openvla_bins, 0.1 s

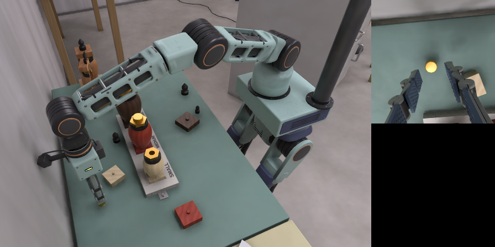R -247 185 806, 1 71 71, -55 -58 60, 43. Base. Camera 1673, 0 -71 -70

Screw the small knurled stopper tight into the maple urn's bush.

128 128 128 128 128 128 80 128 128 128
